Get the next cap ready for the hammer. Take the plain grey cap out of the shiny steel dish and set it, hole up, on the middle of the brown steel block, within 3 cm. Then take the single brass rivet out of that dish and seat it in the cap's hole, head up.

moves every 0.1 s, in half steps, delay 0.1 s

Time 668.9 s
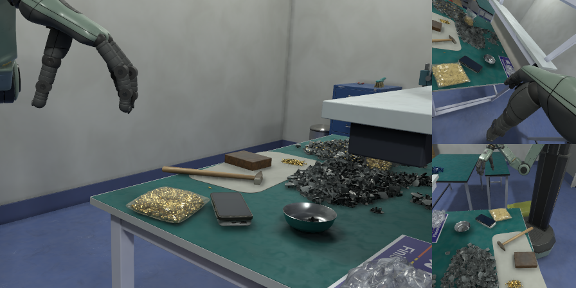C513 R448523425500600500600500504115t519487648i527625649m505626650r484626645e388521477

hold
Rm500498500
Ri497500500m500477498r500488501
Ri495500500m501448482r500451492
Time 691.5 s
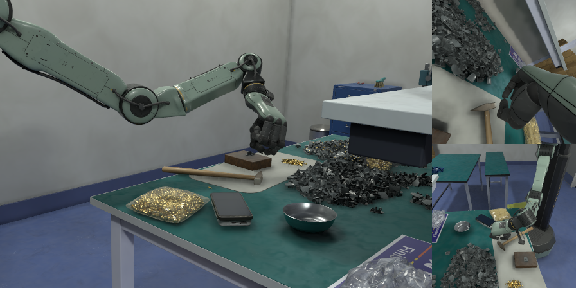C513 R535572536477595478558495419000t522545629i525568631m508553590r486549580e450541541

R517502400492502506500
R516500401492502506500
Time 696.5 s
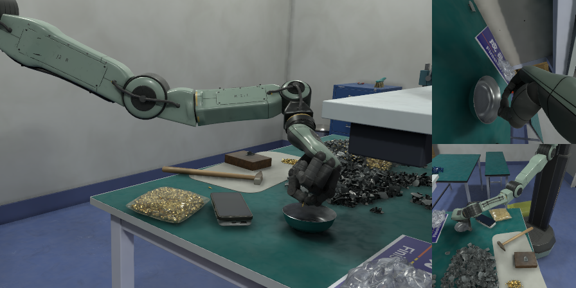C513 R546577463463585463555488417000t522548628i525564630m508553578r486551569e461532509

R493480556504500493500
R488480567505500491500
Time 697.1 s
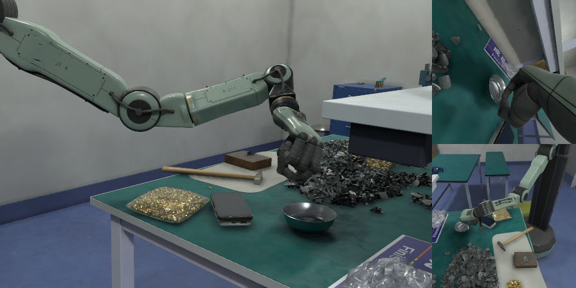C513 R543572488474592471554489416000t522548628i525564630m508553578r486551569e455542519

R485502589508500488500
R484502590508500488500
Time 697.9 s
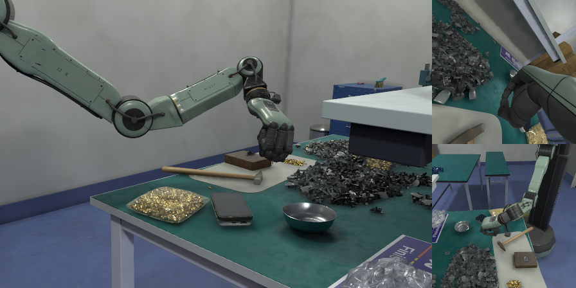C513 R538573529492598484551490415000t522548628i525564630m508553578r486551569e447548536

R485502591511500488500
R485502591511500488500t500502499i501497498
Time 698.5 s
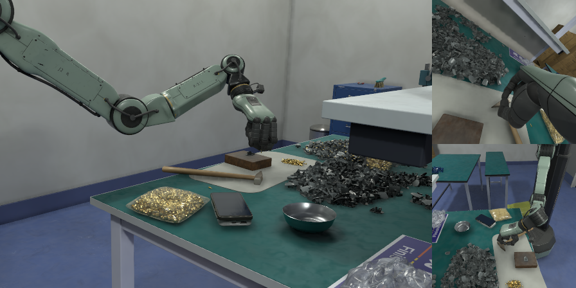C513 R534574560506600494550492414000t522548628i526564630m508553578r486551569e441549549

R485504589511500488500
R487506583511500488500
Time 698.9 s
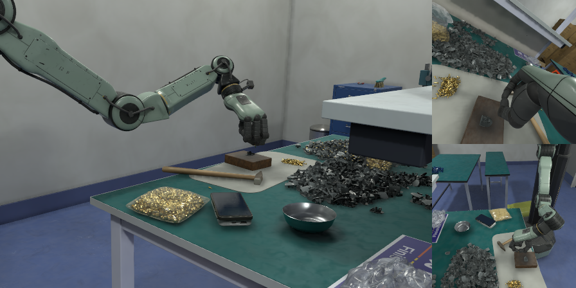C513 R532575578515599500549493413000t522548628i526564630m508553578r486551569e437548556

R494512537505500494500
R496512531504500496500
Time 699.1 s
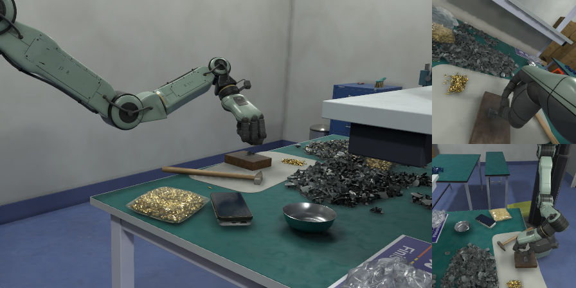C513 R531576582517598502549493413000t522548628i526564630m508553578r486551569e436548558

R497514527503500497500
R497514521503500497500
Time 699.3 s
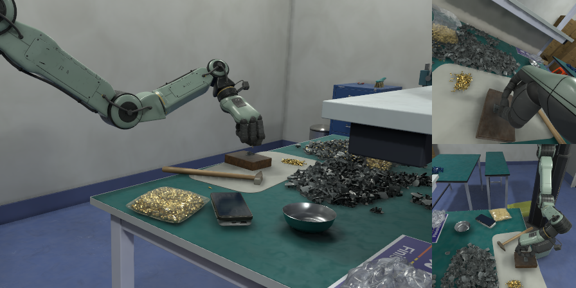C513 R531578586518598503548494413000t522548628i526564630m508553578r486551569e435547559

R498508511
hold
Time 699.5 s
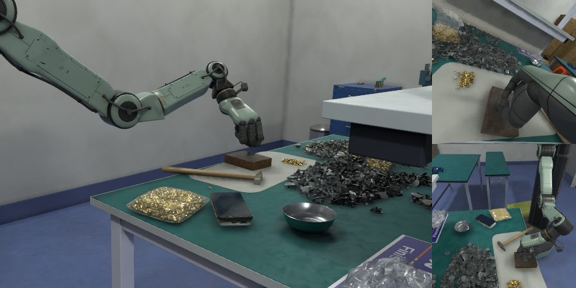C513 R531579587519598504548494413000t522548628i526564630m508553578r486551569e435548560

hold
hold
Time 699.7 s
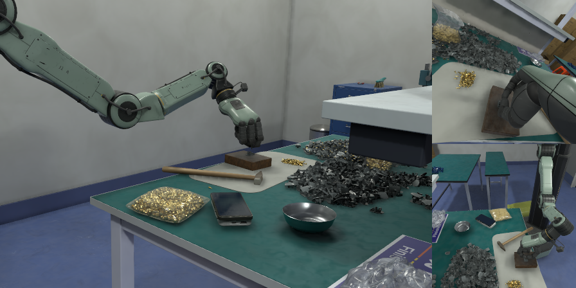C513 R531579587519598504548494413000t522548628i526564630m508553578r486551569e435548560

hold
R499502499500500508500
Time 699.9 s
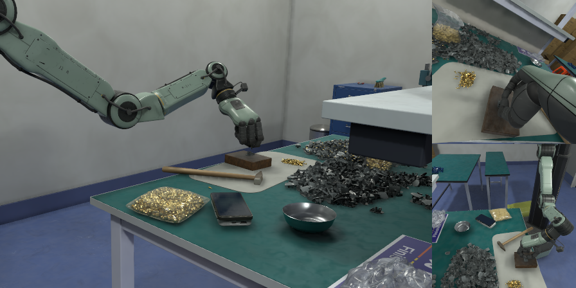C513 R531579587519598504548494413000t522548628i526564630m508553578r486551569e435548560

R498504496502500515500
R501502496502500518500
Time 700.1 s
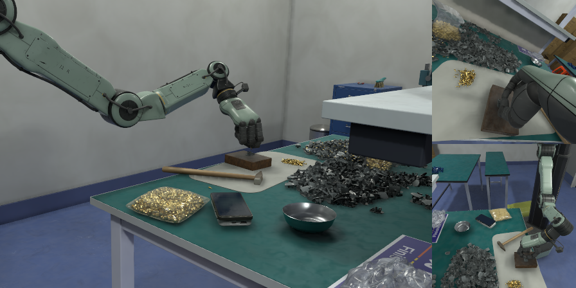C513 R531579587514599505549497413000t522548628i526564630m508553578r486551569e437546560

R500504497502498518500
hold
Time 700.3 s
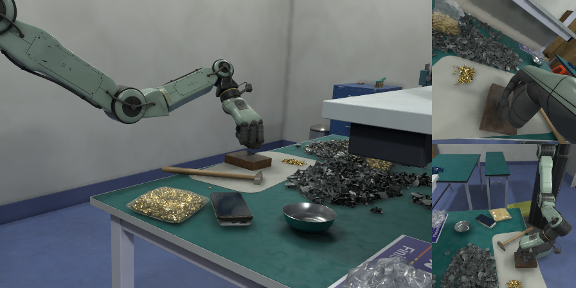C513 R530580587507600506549502413000t522548628i526564630m508553578r486551569e439543560

R499500499500500503500
hold
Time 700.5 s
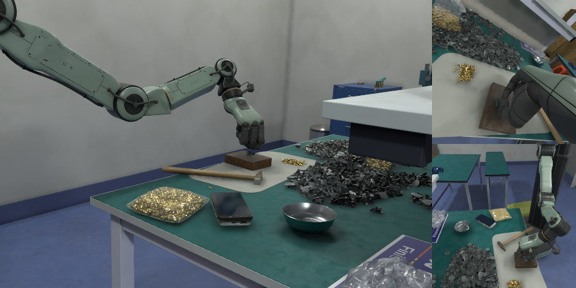C513 R530580587505600506549502413000t522548628i526564630m508553578r486551569e440542560

hold
R500502500
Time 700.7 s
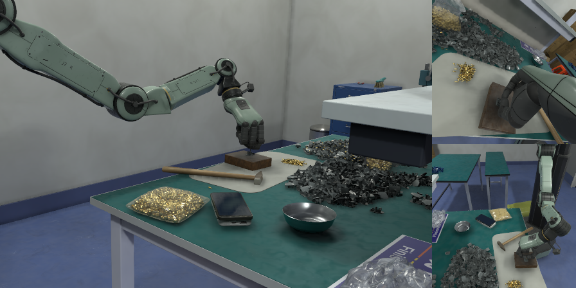C513 R530580587505600506549502413000t522548628i526564630m508553578r486551569e440542560

R500504500
R497504500
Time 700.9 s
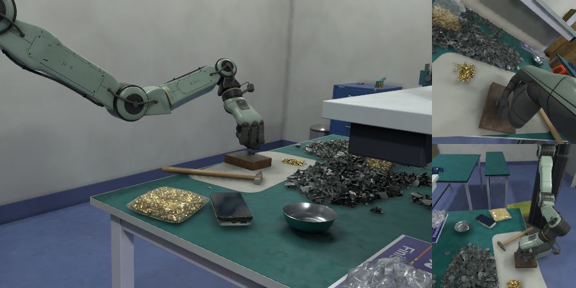C513 R530580587505600506549502413000t522548628i526564630m508553578r486551569e440542560

R499504499
R500504500
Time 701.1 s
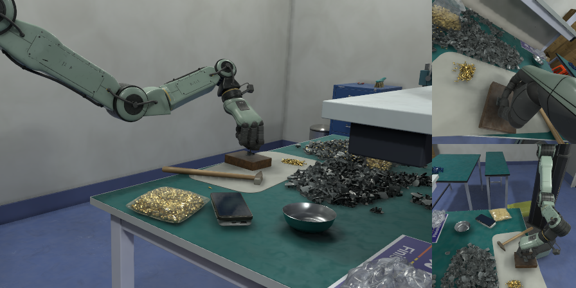C513 R530581587505600506549502413000t522548628i526564630m508553578r486551569e439543560

R500504500
R500502500
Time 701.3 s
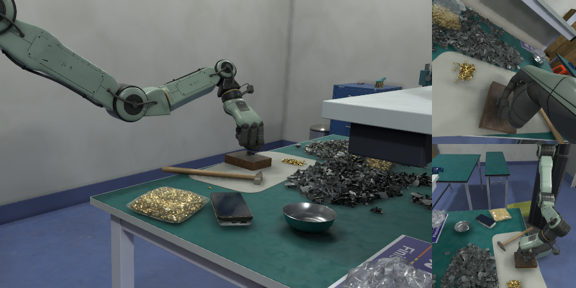C513 R530581587505600506549502413000t522548628i526564630m508553578r486551569e439543560

hold
hold
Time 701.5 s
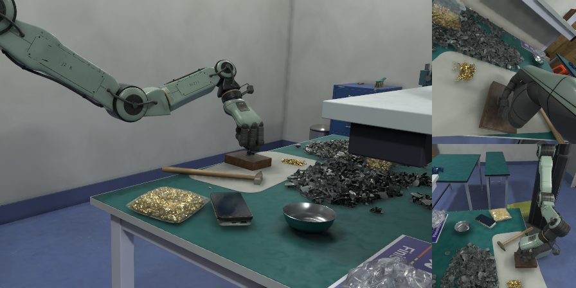C513 R530581587505600506549502413000t522548628i526564630m508553578r486551569e439543560

Rt500501500i500498499
Rt500500501i500499500
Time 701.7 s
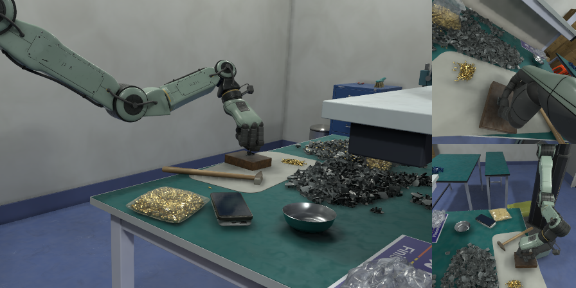C513 R530581587505600506549502413000t522548628i525564630m508553578r486551569e439543560

Rt500499500i500501500
hold
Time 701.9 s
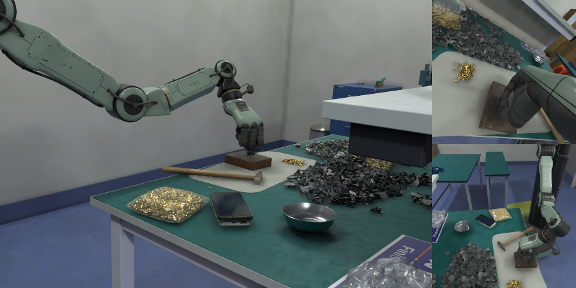C513 R530581587506600506549502413000t522547629i525564630m508553578r486551569e439543560

R500502500t500498500i500502500
Rt500495500i499506500m500499505r500499505
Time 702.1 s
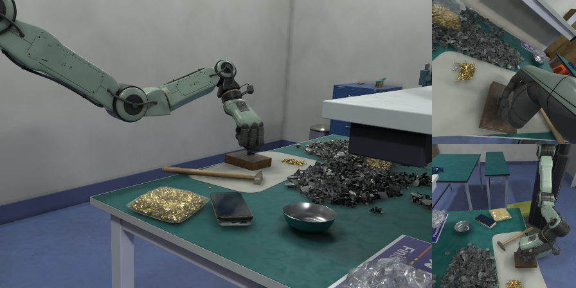C513 R530581587505600506549502413000t522546629i525565630m508553578r486551569e439543560

Rm500499506r500498506
Rt500498500m500500507r500499506
